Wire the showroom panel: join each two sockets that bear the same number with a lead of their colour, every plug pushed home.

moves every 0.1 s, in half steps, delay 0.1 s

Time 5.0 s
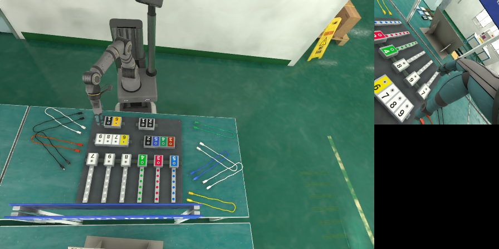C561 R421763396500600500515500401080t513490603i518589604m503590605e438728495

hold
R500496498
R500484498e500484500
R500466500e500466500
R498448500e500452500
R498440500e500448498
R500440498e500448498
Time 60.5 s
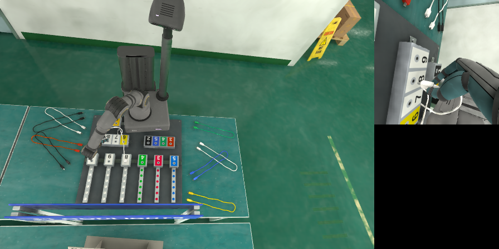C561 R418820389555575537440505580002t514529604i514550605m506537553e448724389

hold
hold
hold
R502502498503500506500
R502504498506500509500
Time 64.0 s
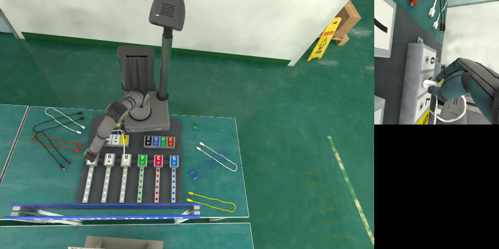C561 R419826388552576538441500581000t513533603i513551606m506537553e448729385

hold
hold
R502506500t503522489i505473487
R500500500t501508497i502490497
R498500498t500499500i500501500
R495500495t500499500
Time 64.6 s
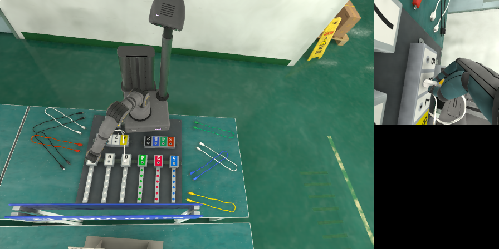C561 R419826387549576541436499577000t513534603i513553606m506537553e449728385

R490498488t500498500i500501500
R484492479t500498500i500501500
R481470473t500494500i500503499m500500501
R480446469500498498500t500493501m500499504
R480424467499492492500t500494501i500500499m500500505
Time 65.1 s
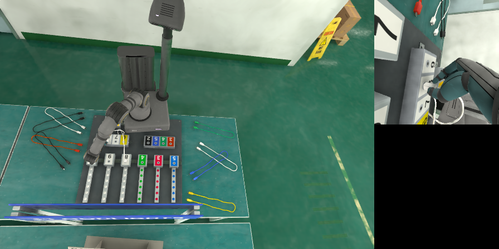C561 R417825384549576541436500577005t512530603i512557606m506537553e448729384

R479416465501482486500t500496501m500500505
R485424466502474477500
R494440471503468473500i500499500
R506462477503464471500t500499500m499500502
R513480483503464471500
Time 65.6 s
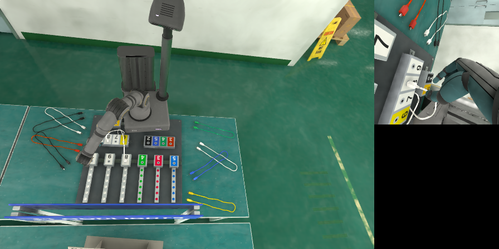C561 R413809377552570549426508567011t512524604i512557605m506537559e449725388

R518492488505464471500m500500502
R520498490505464471500i500499500m500500502
R520502490505464471500
R522502490507464470500
R523502492507466470500
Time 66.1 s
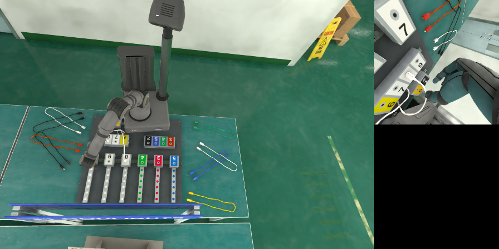C561 R417806375550557565414524545011t512523604i512557605m505537562e450724388

R523502492507466470500
R521504492507466470500
R523504492509466470500
R523502492509466472500
R523502492509464472500
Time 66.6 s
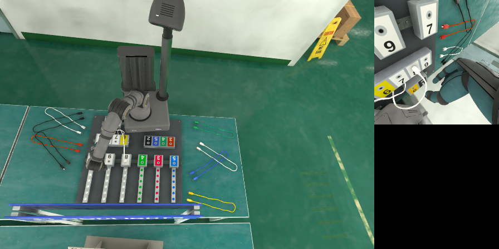C561 R421806374542542580413543524011t512523604i513556605m505537562e451725387

R523502492509466472500
R523502492511466470500e498502498
R523502492511466471500
R525502491511466471500
R525502493513466471500
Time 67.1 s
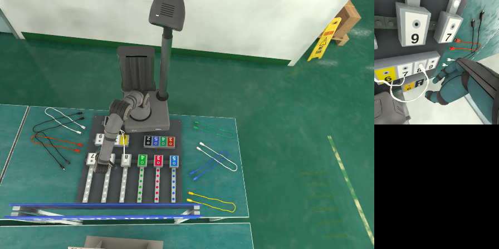C561 R426806373529529591419559507011t512523604i513556605m505537562e452725386

R525502493513466471500
R523502494513466471500
R523502494513466471500
R525502493515466471500
R525502493515466473500
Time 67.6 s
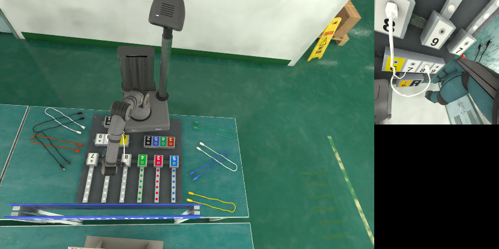C561 R431806371506515599436576492011t512523604i513556605m505537562e454726385

R525502493515466473500
R525502493515466473500
R526500495515466473500
R524500496517466472500
R524500496518466474500
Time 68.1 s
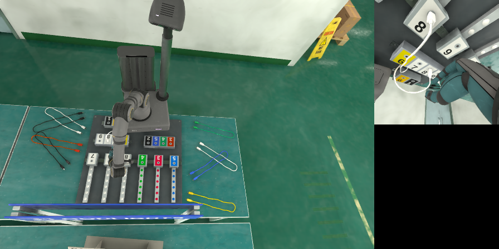C561 R436806370482504598456589488011t512523604i513556605m505537562e456726384

R524502496518466474500
R526502495518466474500
R526500495519468474500
R526500495519468474500
R524500496519468474500
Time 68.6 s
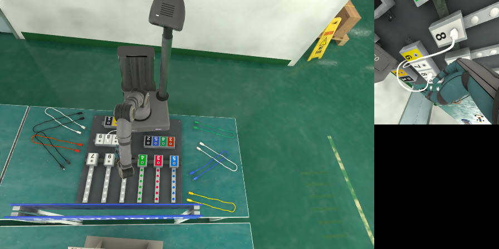C561 R440806368457498590478597492011t512523604i513556605m505537562e458727383

R524500497520466476500
R524500497520466476500
R524500497522466476500
R524500497522468476500
R522500498522468476500
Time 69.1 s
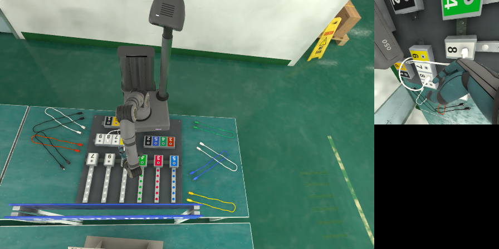C561 R445806367437495577496600503011t512523604i513556605m505537562e460727383

R522498498522468477500e500504498
R522498498522468477500
R524498497524468477500
R522498498524466477500
R522498498524466477500
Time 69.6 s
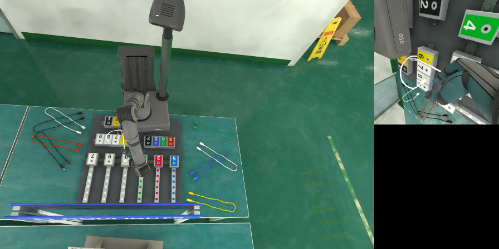C561 R450806366417497556512597523011t512523604i513556605m505537562e460728382

R522498498525468479500
R522498498525468479500
R522500498525468479500
R522498498525466479500
R520498498527468481500
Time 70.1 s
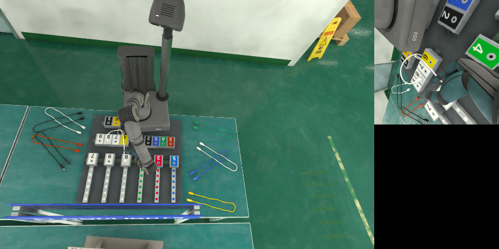C561 R454806365407502536519589543011t512523604i513556605m505537562e462728382

R520498498527468481500
R520498498527468481500
R520498498527468481500
R520496498527468481500
R520498496527468483500
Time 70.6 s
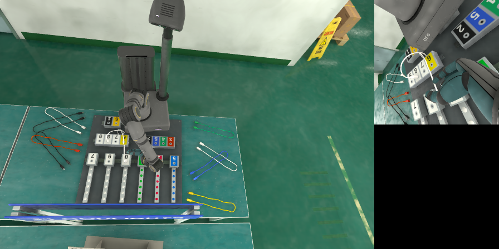C561 R459806364402514511517573566011t512523604i513556605m505537562e464728382

R520496496527468483500
R520498496527466483500
R518496499529466482500
R518496499530468484500
R518496497530468484500
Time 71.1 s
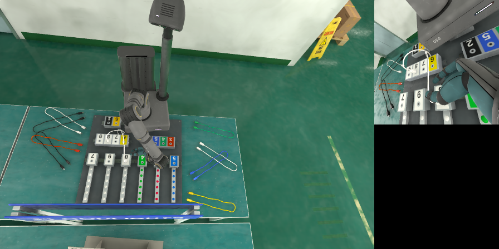C561 R464806363404527490507556583011t512523604i513556605m505537562e465728382

R518498497528468485500e497504496
R518498497530468484500
R516498497528470487500
R511498496521478492500
hold
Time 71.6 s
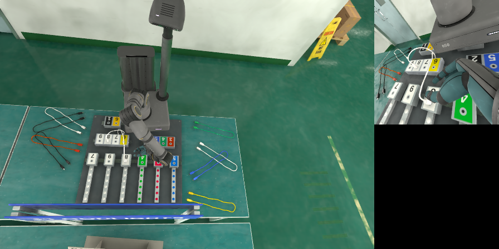C561 R468806361412542475491536593011t512523604i513556605m505537562e464728382

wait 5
R498500500
hold
hold
R504498497509490494500
R511498496520478490500
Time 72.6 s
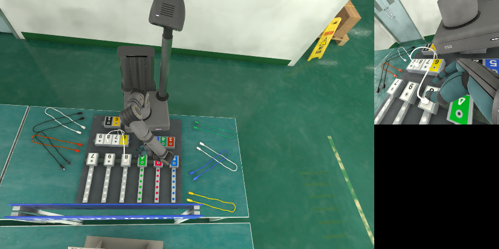C561 R469806361414544473486531594011t512523604i513556605m505537562e465729381

R515496495528470487500
R518496497530468488500e509496502
R517496495530468488500e516490507
R517498495530468488500
R513498495529470490500
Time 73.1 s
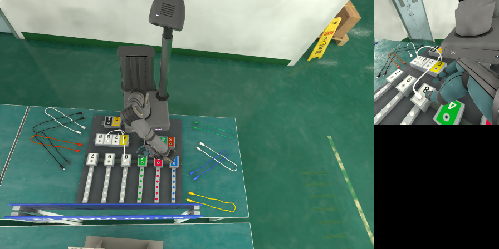C561 R472806360425557466470515594011t512523604i513556605m505537562e466728382

R509498496525474491500
R506498497519480494500
R504498497515486495500e505492505
hold
hold
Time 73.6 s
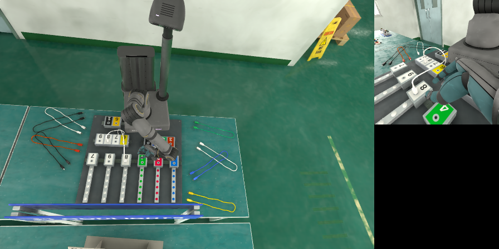C561 R475806359435567465453501588011t512523604i513556605m505537562e467727383

hold
hold
B500503500
B502510500
B504520500
B506530500
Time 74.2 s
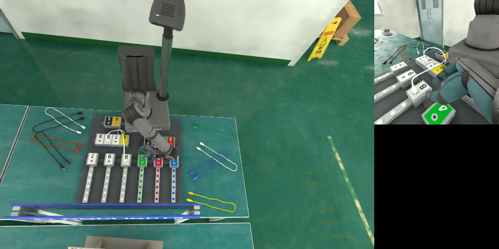C561 R476806359436568465452500588011t512523604i513556605m505537562e469726383

B508540500
B510548500
B511555500
R502500500 B512561500
B513565500
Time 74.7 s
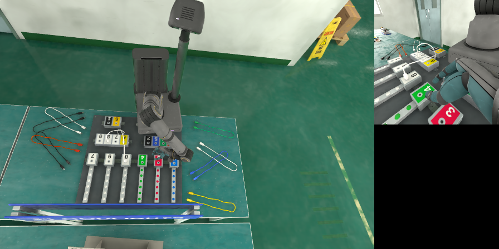C561 R499806358436568465452500588011t512523604i513556605m505537562e492726382

B513567500
B513566500
B513565500
B512561500
B511557500
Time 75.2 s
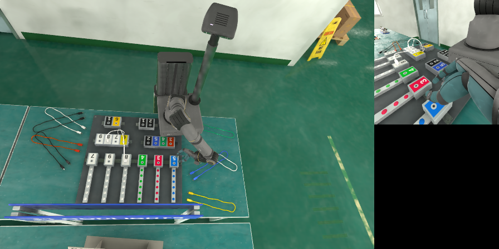C561 R532806357435568465452500588011t512523604i513556605m505537562e528726380

B510550500
B509542500
B507532500
B505523500
B502512500
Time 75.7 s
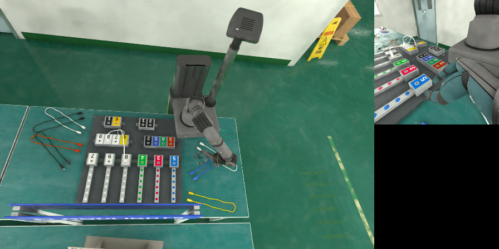C561 R562806355435568465452500588011t512523604i513556605m505537562e553726379

hold
hold
hold
hold
hold
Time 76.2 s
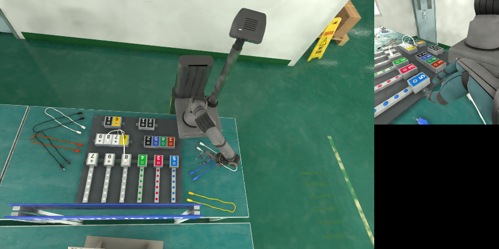C561 R564806355436568465452500588011t512523604i513556605m505537562e556726379

hold
R497512496
R497526493
R495546485
R494564481500498500500
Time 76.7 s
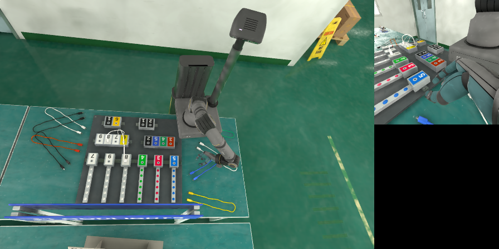C561 R564809355435568465452500588011t512523604i513556605m505537562e557728378

R492582477
R491596475
R491602475500496498500
R492602477
R495588483
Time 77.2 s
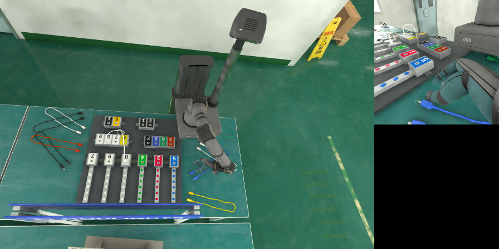C561 R563828349436568464451500587011t512523604i513556605m505537562e560740371

R496570489e507556482
R497548494
R498532498
hold
R500506498
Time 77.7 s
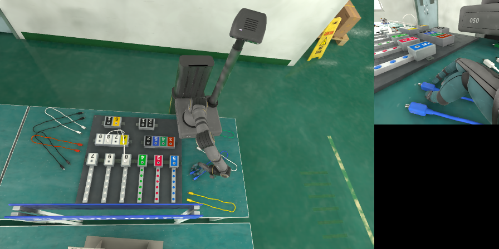C561 R562841347436568464450500587011t512523604i513556605m505537562e562752367

hold
Rt500499501
hold
Rt500501501i500497500
Rt499505500i500495500
Rt499506500
Rt499506500i500494500
Rt499506500i500494500
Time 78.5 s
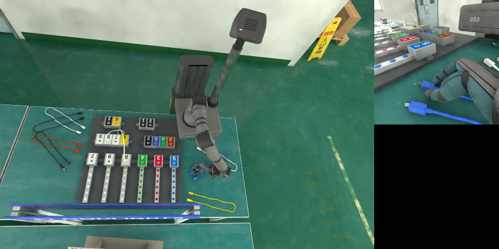C561 R562841347436568464450500587006t514526605i513554606m505537562e562752367

R500502500t499506500i501494500
Rt499505498i500495498
Rt500511496i502489496m500500498
R500502500t500517493i502483493m500500497
R509494506t501518492i503482492
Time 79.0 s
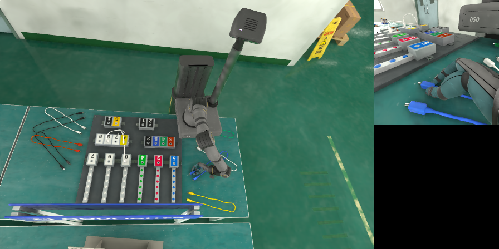C561 R562841347436568464450500587002t514529605i513551606m505537562e562752367

R523484516t501518493i503481493m500500497
R542470527t501515494i503484494
R556456536t500510497i502489497m500500497
R570440546t500509497i502491497
R581426552500504500500i501491497m500500497
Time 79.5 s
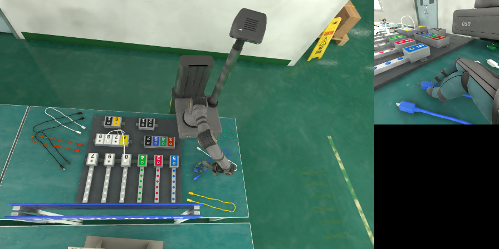C561 R568837351437568463450500587001t514530605i513550606m505537557e565750368

R583416553498514498500i501489496
R583412551495524495500t501512497i502488496m500500498e517464517
R576414545495534493500t501514495i502486495m500500498
R566416538493540493500t502516494i503485494m500501498
R557422532493544493500t502517493i503483493
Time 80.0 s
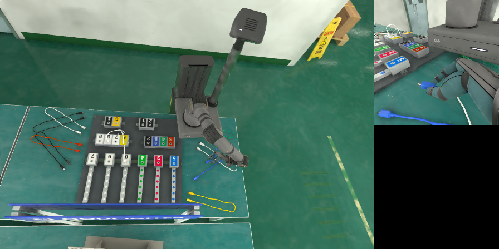C561 R586819363435569469461504592001t513530605i513550606m505537554e570741372

R550424529491546494500t502518493i503481492
R544426526491546494500
R541426523491546496500
R539426521493546497500
R536424520493546497500
